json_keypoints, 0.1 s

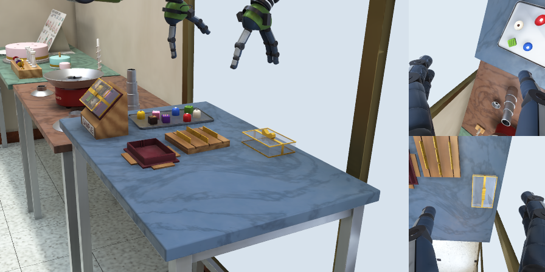R 688 -139 246, 0 0 -100, 100 0 0, 126, tips 0 -75 146, 12 74 147, -12 74 147. L 727 221 248, 48 0 -88, -88 0 -48, 126, tips 0 75 145, 12 -74 147, -12 -74 147. Base. Camera -229 -1088 490, 58 74 -34, 79 -61 2
{"right": {"points": [688.6, -139.2, 365.5, 615.3, -139.2, 245.7, 761.4, -139.2, 245.4], "thumb": [0.0, -74.8, 145.6], "index": [11.5, 73.6, 146.8], "middle": [-11.5, 73.6, 146.8]}, "left": {"points": [669.9, 221.1, 352.9, 663.1, 221.1, 212.5, 791.4, 221.1, 282.5], "thumb": [0.0, 75.2, 145.4], "index": [11.5, -74.1, 146.5], "middle": [-11.5, -74.1, 146.5]}, "base": [0.0, 0.0, 0.000]}

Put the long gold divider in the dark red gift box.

{"right": {"points": [688.4, -139.6, 365.3, 615.1, -139.7, 245.4, 761.2, -139.7, 245.2], "thumb": [0.0, -73.8, 145.6], "index": [11.5, 72.6, 146.8], "middle": [-11.5, 72.6, 146.8]}, "left": {"points": [669.9, 221.6, 352.8, 663.2, 221.6, 212.5, 791.5, 221.6, 282.4]}}
